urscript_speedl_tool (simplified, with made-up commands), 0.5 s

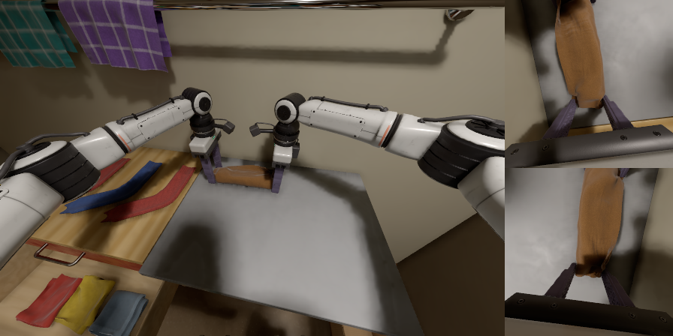R 83 423 400, -4 100 1, 19 0 98, 62. L -135 423 444, 4 100 0, -18 1 -98, 63. Base. Head 0 42. Camera 1196, 0 67 74, 100 0 0

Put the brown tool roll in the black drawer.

right: speedl(in_tool([0.001, -0.001, 0.005, 0.00, 0.00, 0.00]), a=5)
right: rq_move(143)
left: speedl(in_tool([0.000, 0.000, 0.000, 0.00, -0.01, 0.00]), a=5)
left: rq_move(141)
set_base([0.000, 0.000, 0.000])
set_head([0.00, 0.00])
